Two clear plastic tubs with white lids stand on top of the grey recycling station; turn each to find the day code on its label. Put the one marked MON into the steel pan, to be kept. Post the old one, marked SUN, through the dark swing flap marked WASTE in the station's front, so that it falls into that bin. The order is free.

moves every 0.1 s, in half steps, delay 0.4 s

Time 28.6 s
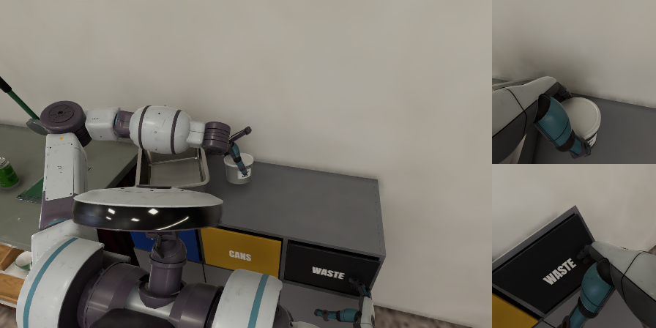C537 R571740386445545570579501561119t521472644i530644645m506644646e605642252 L487680487535593510536497407104t526501653i527370653m505384655e364616450

hold
hold
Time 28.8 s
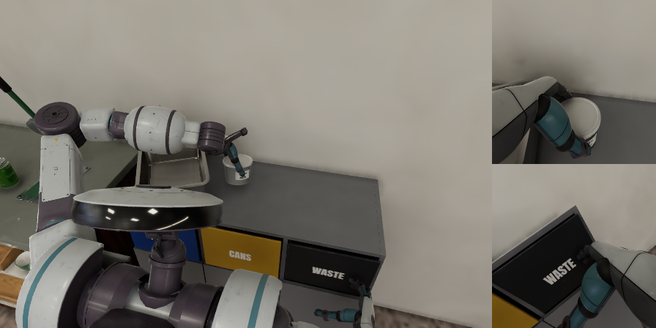C537 R571740386445545570579501561119t521472644i530644645m506644646e605642252 L487680485535593507530496405104t526501653i527370653m505384655e361617449

hold
hold
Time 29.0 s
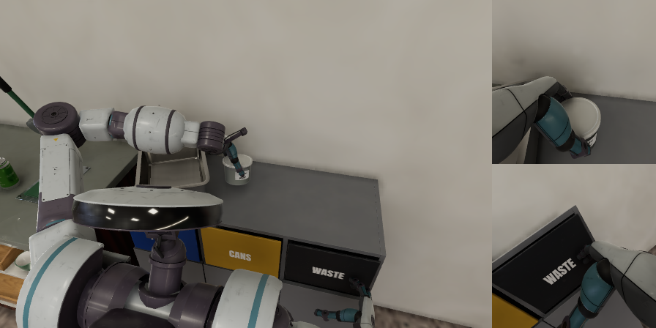C537 R571740386445545570579501561119t521472644i530644645m506644646e605642252 L487680485535593507530496405104t526501653i527370653m505384655e361616449

L502496498
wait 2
L498498500
L496492500
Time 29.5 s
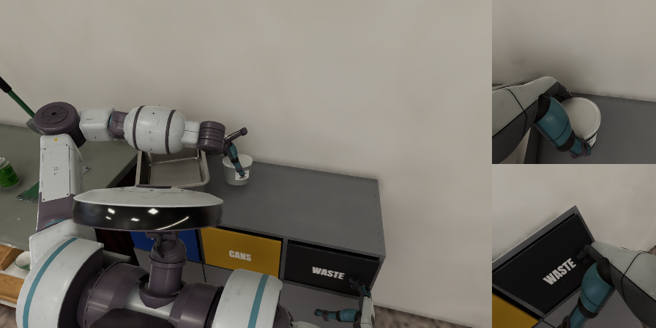C537 R571740386445545570579501561119t521472644i530644645m506644646e605642252 L487680485535593507530496405104t526501653i527370653m505384655e361616449

L488468501502500500500
L478438502504500500500
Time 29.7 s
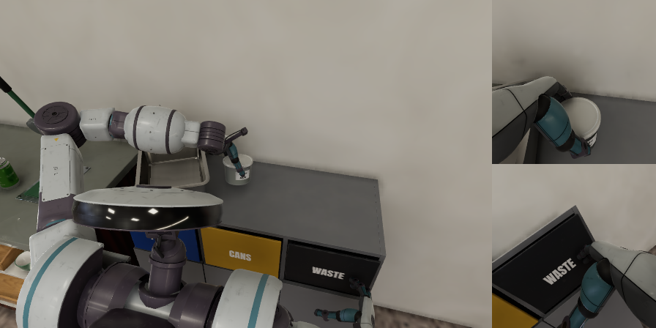C537 R571740386445545570579501561119t521472644i530644645m506644646e605642252 L487679485535593507530496405104t526501653i527370653m505384655e362616449

L460418504506498499500e458498482
L444412505506498499500e444510479
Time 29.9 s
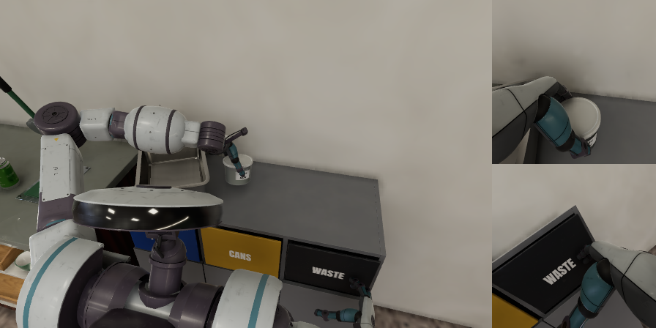C537 R571740386445545570579501561119t521472644i530644645m506644646e605642252 L487679485535593507530496405104t526501653i527370653m505384655e362616449

L424422507508500499500e430530476
L411434510508500499500
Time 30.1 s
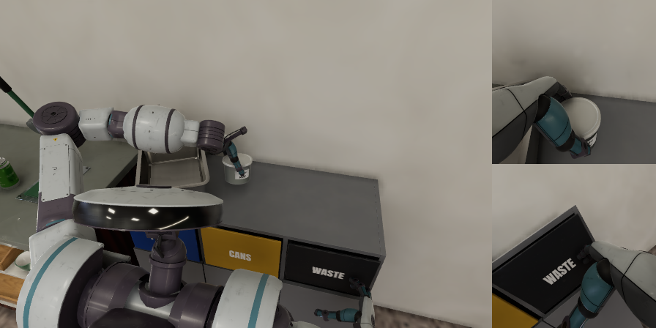C537 R571740386445545570579501561119t521472644i530644645m506644646e605642252 L486677486535593507530496405104t526501653i527370653m505384655e361616448

L396458509508498499500
L392476508510498499500e403526444
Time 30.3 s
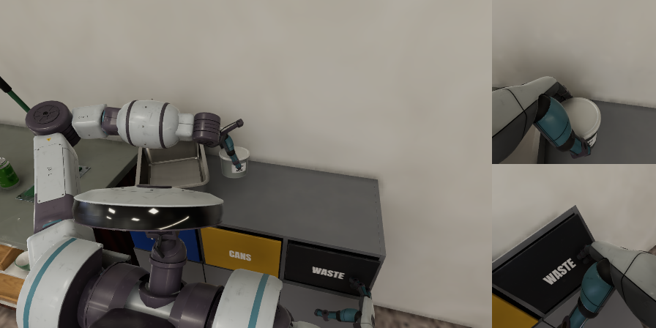C537 R571740386445545570579501561119t521472644i530644645m506644646e605642252 L482669486535593510530498405104t526501653i527370653m505384655e357615446

L390496506510498499500e400536439
L390508508510500499500e404540432
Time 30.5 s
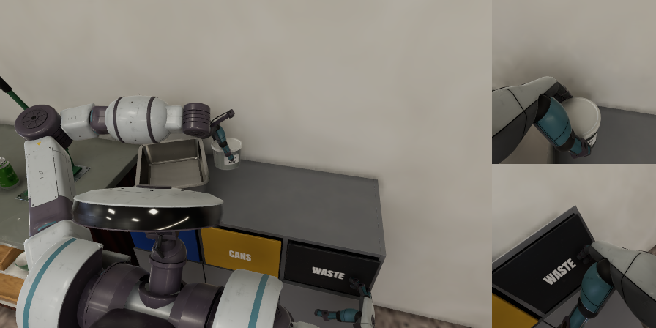C537 R571740386445545570579501561119t521472644i530644645m506644646e605642252 L475660487536593512531501405104t526501653i527370653m505384655e349618444

L390522510508500501500e405546428
L394530509508498501500e413550427
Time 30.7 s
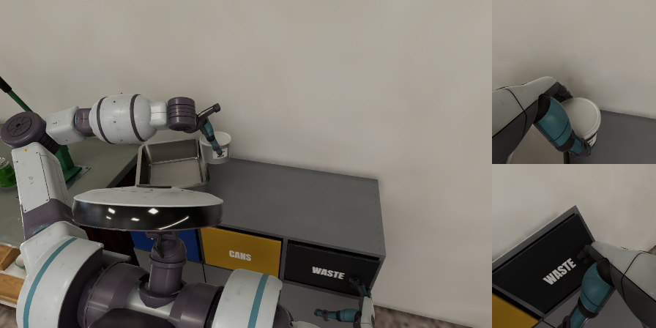C537 R571740386445545570579501561119t521472644i530644645m506644646e605642252 L464655488536592515531504405104t526501653i527370653m505384655e340621439

L412550506508498499500e428554434
L432566504508498499500
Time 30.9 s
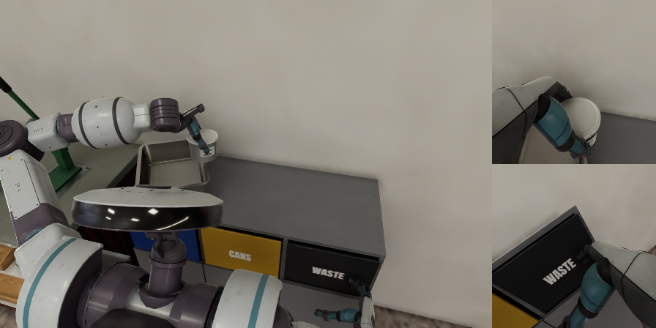C537 R571740386445545570579501561119t521472644i530644645m506644646e605642252 L453655489536591519532507405104t526501653i527370653m505384655e329624433

L458572504
L478570502502500500500
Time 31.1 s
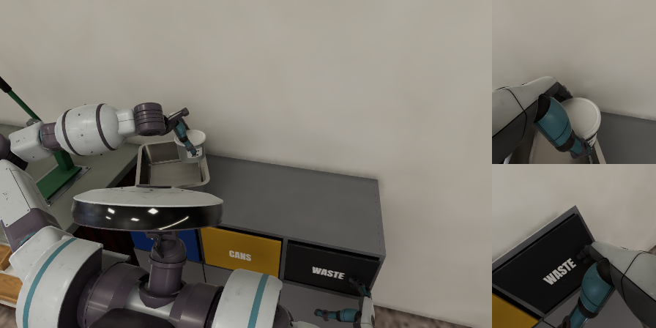C537 R571740386445545570579501561119t521472644i530644645m506644646e605642252 L441657490536591522531510406104t526501653i527370653m505384655e319629425

L490560501502500500500
L494548499
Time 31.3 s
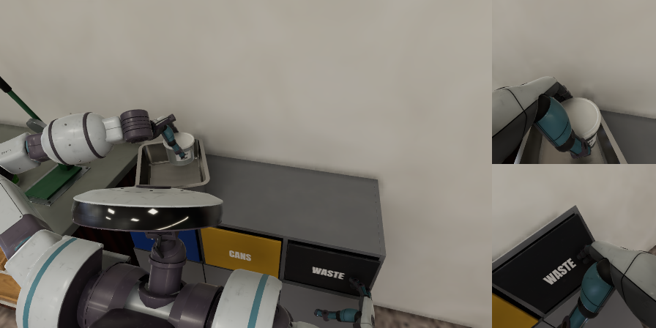C537 R571740386445545570579501561119t521472644i530644645m506644646e605642252 L431662491536590525532513406104t526501653i527371653m505384655e311635418

L496538498
L498532498e496508496
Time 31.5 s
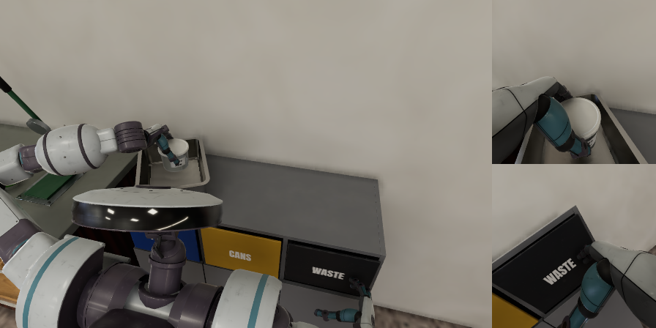C537 R571740386445545570579501561119t521472644i530644645m506644646e605642252 L426670491536589527532515407104t526501653i527371653m505384655e306640414

L498526500e496504496
L500518500502500500500e498504498
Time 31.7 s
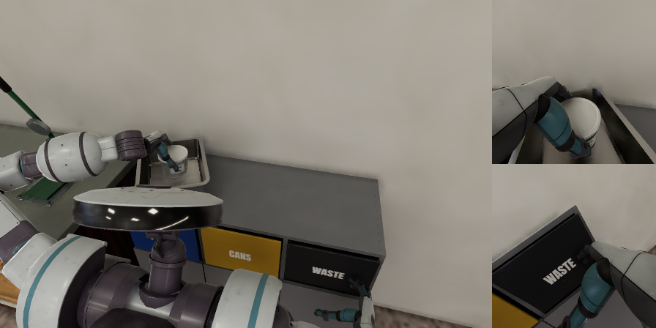C537 R571740386445545570579501561119t521472644i530644645m506644646e605642252 L424677491536589527532516407104t526501653i527371653m505384655e305644412

L500512498e498504498
L500508498
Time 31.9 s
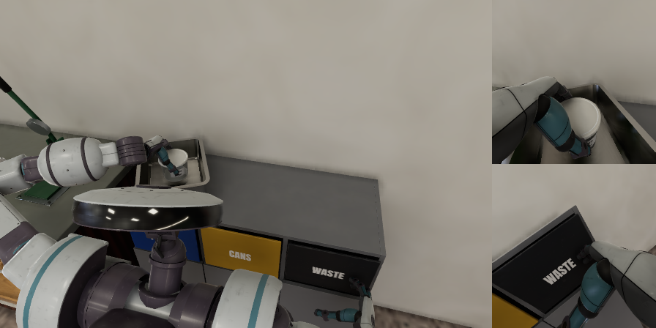C537 R571740386445545570579501561119t521472644i530644645m506644646e605642252 L424682491536589528532516407104t526501653i527371653m505384655e304645412

L500504500
hold
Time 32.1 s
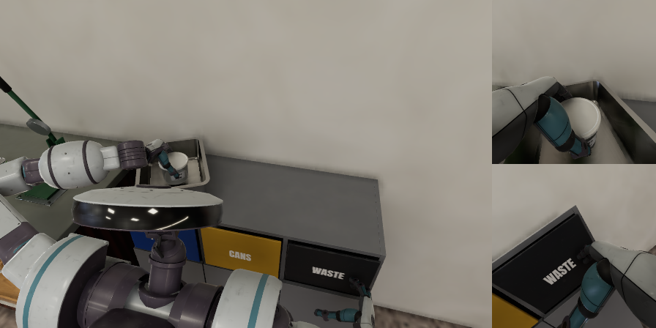C537 R571740386445545570579501561119t521472644i530644645m506644646e605642252 L424685491536589528532516407104t526501653i527371653m505384655e304646411

hold
hold
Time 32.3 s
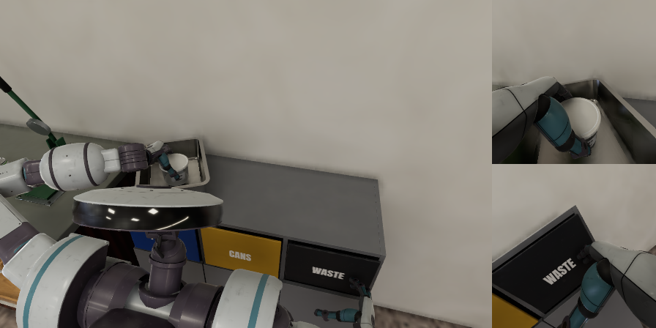C537 R571740386445545570579501561119t521472644i530644645m506644646e605642252 L424687491536589528532517407104t526501653i527371653m505384655e304646411

L500502498
L500506498
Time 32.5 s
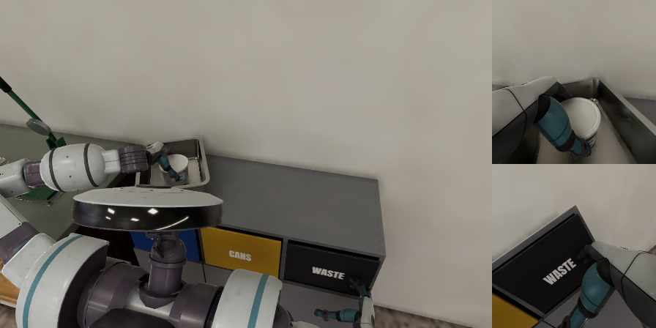C537 R571740386445545570579501561119t521472644i530644645m506644646e605642252 L424688491536589528532517407104t526501653i527371653m505384655e304647411

L500498500
L500496500
hold
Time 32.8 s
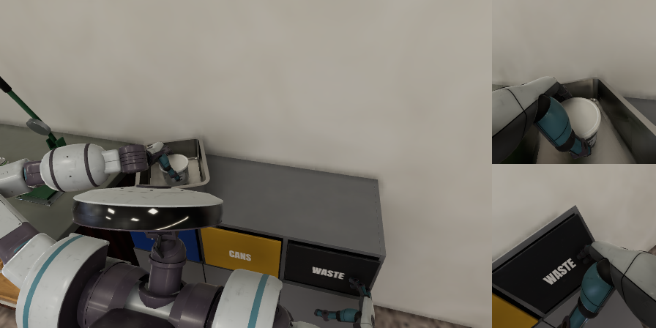C537 R571740386445545570579501561119t521472644i530644645m506644646e605642252 L424688492536589528532517407104t526501653i527371653m505384655e304647411

hold
hold
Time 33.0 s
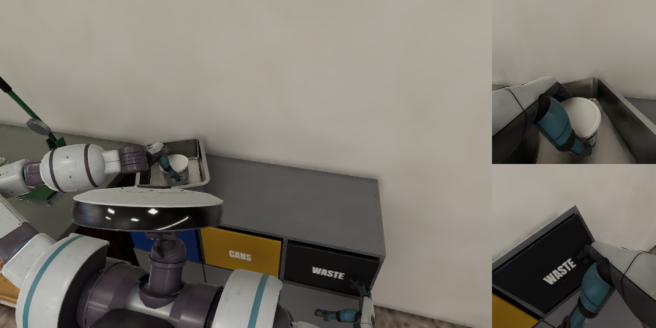C537 R571740386445545570579501561119t521472644i530644645m506644646e605642252 L424688491536589528532516407103t527501653i527370653m505384655e304647411

hold
hold
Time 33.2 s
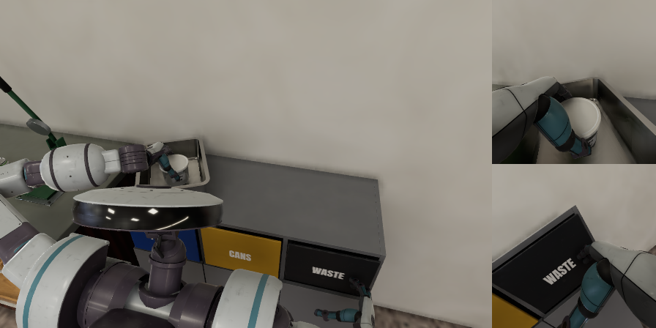C537 R571740386445545570579501561119t521472644i530644645m506644646e605642252 L424688492536589528532516407103t526501653i527371653m505384655e304647411

L500502498
L500506498
hold
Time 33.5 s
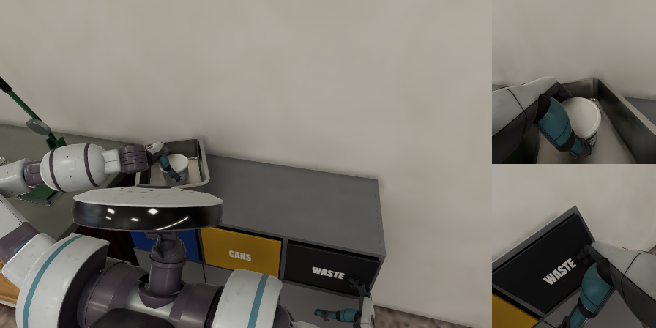C537 R571740386445545570579501561119t521472644i530644645m506644646e605642252 L424688491536589528532516407103t526501653i527371653m505384655e304647411

hold
L500506500t499493501i499504501m501505500
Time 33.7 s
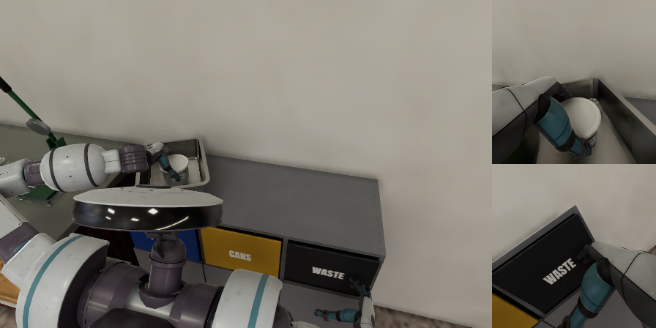C537 R571740386445545570579501561119t521472644i530644645m506644646e605642252 L424688492536589528532516407103t526501653i527371653m505384655e304647411

Lt500498500i500501500m500502500
L500506500t500501500i500499500m500499500
